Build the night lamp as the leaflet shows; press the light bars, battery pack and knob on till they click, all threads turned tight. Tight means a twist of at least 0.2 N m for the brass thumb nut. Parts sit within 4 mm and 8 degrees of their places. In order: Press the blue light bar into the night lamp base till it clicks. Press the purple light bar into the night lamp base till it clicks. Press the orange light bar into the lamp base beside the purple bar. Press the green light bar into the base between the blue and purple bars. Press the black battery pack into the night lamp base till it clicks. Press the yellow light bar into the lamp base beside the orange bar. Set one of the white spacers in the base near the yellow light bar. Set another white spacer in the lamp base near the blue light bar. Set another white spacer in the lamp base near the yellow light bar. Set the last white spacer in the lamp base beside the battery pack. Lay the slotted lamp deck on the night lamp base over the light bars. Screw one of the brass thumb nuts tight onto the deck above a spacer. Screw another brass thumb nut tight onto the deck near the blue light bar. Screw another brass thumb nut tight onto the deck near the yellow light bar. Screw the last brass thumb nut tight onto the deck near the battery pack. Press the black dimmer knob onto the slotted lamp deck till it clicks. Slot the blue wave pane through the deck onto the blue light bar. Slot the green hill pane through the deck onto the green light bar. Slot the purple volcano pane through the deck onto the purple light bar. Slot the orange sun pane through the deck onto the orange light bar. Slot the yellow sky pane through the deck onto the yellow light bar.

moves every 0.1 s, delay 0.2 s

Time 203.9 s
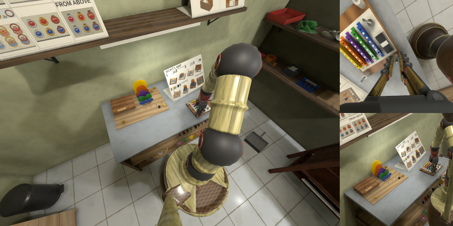C558 R559703379500600500500500400015e546547319

hold
hold
R500499499500500500511
Re500496507
hold
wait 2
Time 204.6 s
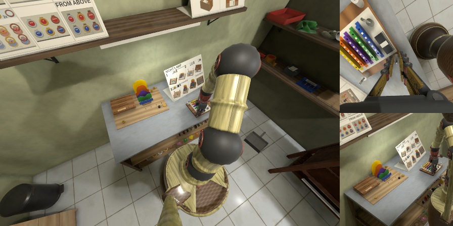C558 R559704379499600500500500400015e546548321

hold
hold
hold
R499494498
R499486498
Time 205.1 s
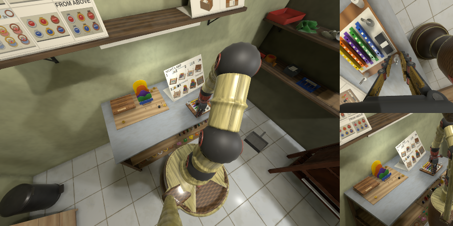C558 R559704379500600500500500400026e546548321

R496477499
R489470499
R474473498501503500496
R455484498503507501500
R442493497505514502500
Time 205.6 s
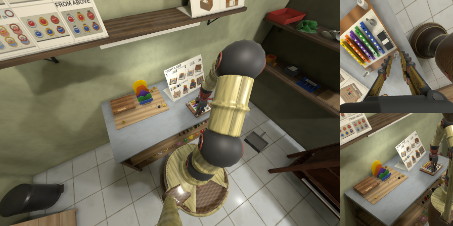C558 R555694379500600501500501400026e542542313

R440496498507521504500e479494488
R443497498509526507500e482494487
R447497497511531510500e485495485
R450498497512533512500e486497485
R451498498512534513500
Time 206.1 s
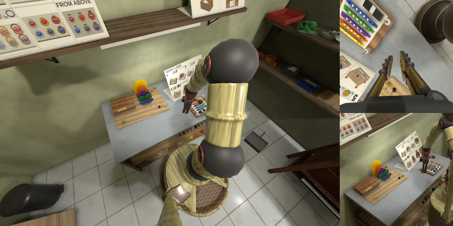C558 R529691378498599511470510405022e533539307

R459498499509529513500
R473498499505519510500
R484498499503512507500
R486498499503509506500
R485498499503509506500
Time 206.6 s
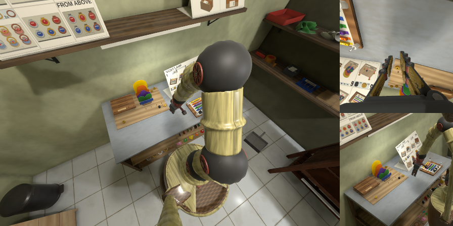C558 R507691378491594532424514437022e527537302

R485498499503509505500
R485498499503509505500
R478499499504514508500
R464498499506523514500
R454497498508529519500
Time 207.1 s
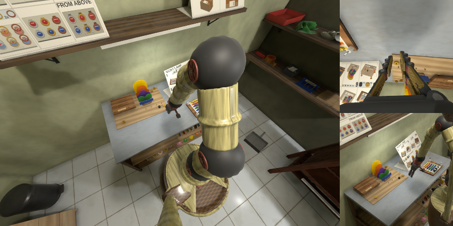C558 R499691378488591539413509452022e523536303

R451497497509530522500
R451497497508529525500
R452497498507527527500
R452498498507526528500
R452498498507525529500
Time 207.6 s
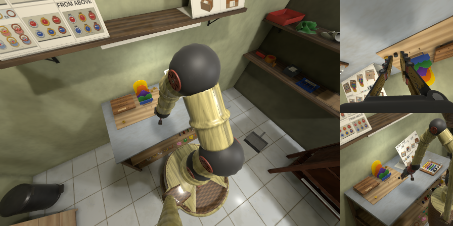C558 R477691377484580558402481500022e512540302

R452498498506523530500
R452499498506521531500
R451499498505520532500
R449499497505518531500
R446500497504515528500
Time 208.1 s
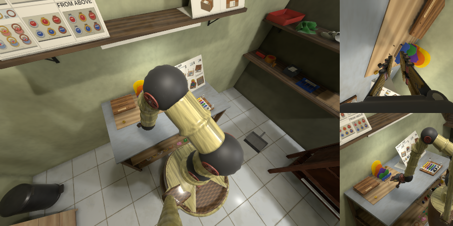C558 R451691377479561576434433535022e496551300

R443502497504511525500
R447503498503507519500
R456505497501504511500
R468504498501501506500
R480505499
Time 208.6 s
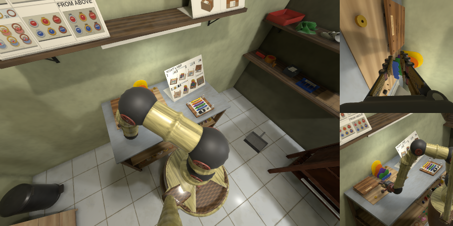C558 R420693376476543587485410541022e475568297

R490506499500499501500
R497505499
R500503500
R501501500
hold
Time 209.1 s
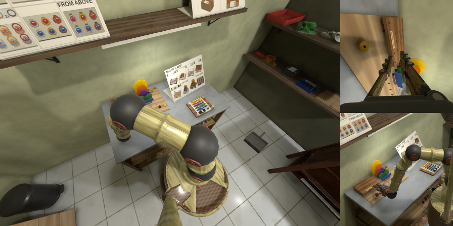C558 R412696376475542587488409540022e470572298

hold
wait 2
R502498500
R503498500
R503498500
hold
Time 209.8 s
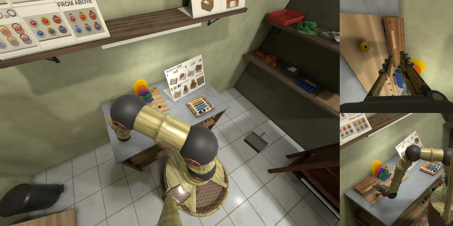C558 R412697376475542587488409541022e470572298

hold
R499504501502500500500
R498511503505500500500
R497516507508500500500
R495516510512500501500
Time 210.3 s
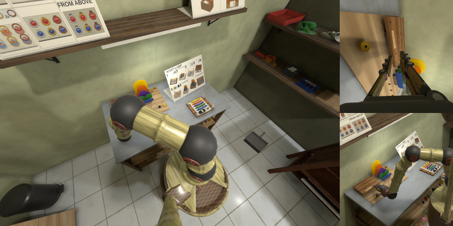C558 R412699376475541588488409539022e469573298

R495516512512500501500
R495514513510499501500
R495507515507499501500
R495503516
R495499513
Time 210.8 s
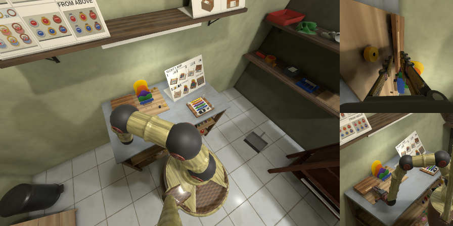C558 R409708383474524594489403522022e461591302

R496498509
R498498506
R499498504
hold
hold
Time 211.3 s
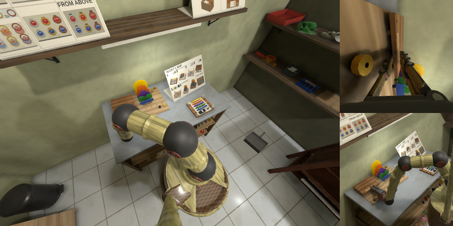C558 R406708388474522594489403520022e459595306

R502499500500500500478
hold
R501498500
hold
R501498499500500500500
hold
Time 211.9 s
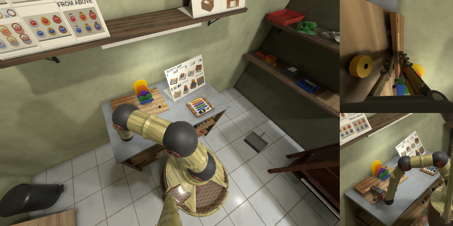C558 R406708389474522594489403520015e459595306

hold
hold
R502498500
R502497500500500499500
R502495499501500500500
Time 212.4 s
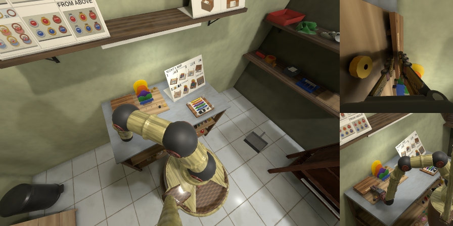C558 R406708389474521594490402519014e459596306

R501494499503500500500
R501492499504500501500
R502490499505500501500
R502489499506500502500
R501488499507500503500
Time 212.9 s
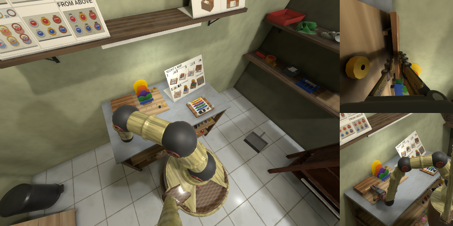C558 R406706388473514595493401513012e459598306

R501487499508500504500
R501487499507500504500
R502487499505499503500
R501485499504500502500
R501486499
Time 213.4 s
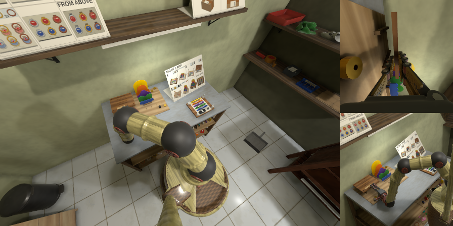C558 R406700388472503596497400502011e459600306

R501491500
R501496500501500501500
hold
hold
R502488499
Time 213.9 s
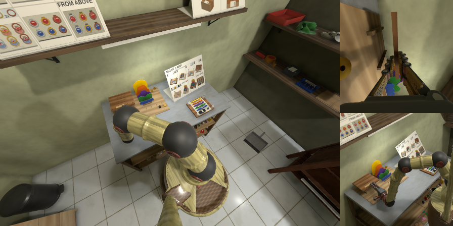C558 R406697388473501596498400501011e459598305

R503477499
R506464500501500501500
R511455500
R520449500
R530450500
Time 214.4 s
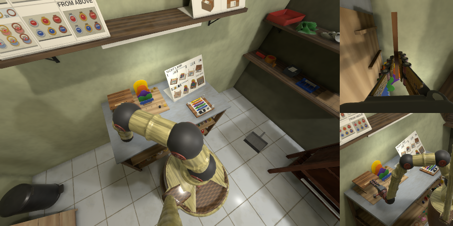C558 R409684388472501596498400501011e465587303

R540457500502500501500
R547465500502500501500
R553474500
R556481500
R558488500502500501500
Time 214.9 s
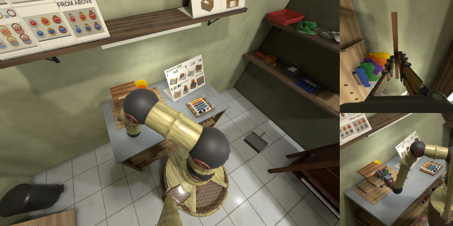C558 R426665388471501596499400501011e480569301

R559493500
R560497500
R560498500
R560498500501500501500
R560499500e529496511
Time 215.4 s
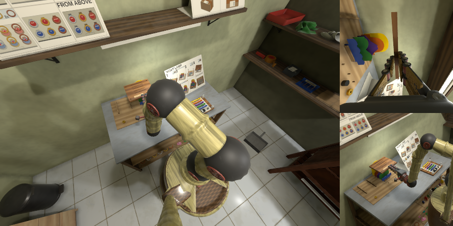C558 R457661387469500595499400500011e498561301

R560498500
R559498500
R557499500501501500500
R555498500
R554499499501501501500
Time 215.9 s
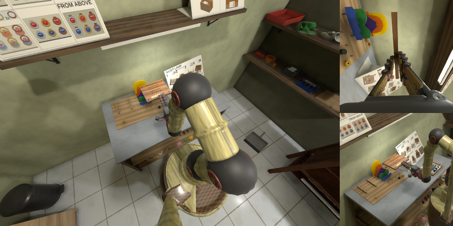C558 R491662387468500595499400500011e520559306

R553498499
R552498500501501500500
R552498500501500500500
R552498499
R553498499
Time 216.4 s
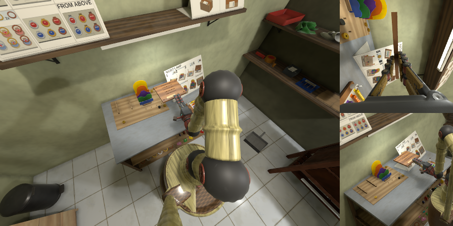C558 R516662387467500594500400500011e536559308

R554499499
R556500499501501500500
R557501499
R558504499501501501500
R557509499
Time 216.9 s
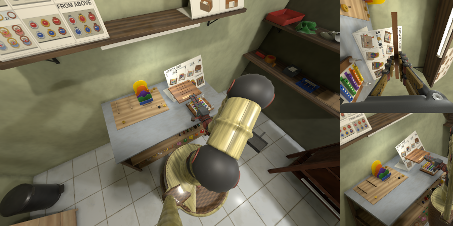C558 R544662386465499594500400499011e556560306

R554517500501500501500
R550524500
R543533499
R534540499
R521541499
